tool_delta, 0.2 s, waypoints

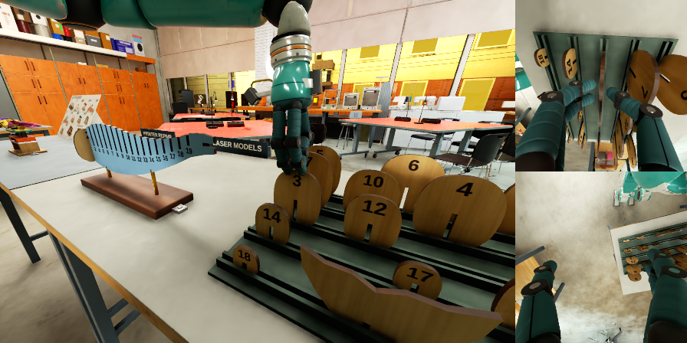R 369 -269 -171, 0 100 0, -75 0 66, 126, tips 0 -75 146, 12 74 147, -12 74 147. L 67 95 303, 11 99 -11, 51 4 86, 15, tips 0 16 146, 12 -16 147, -12 -17 147. Base. Head 41 20. Camera 1063, 0 34 94, 100 0 0

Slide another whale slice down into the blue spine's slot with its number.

R501500500500500500500 L502500510500500500490t500495500i500505500m500505500 B500500500 E496500
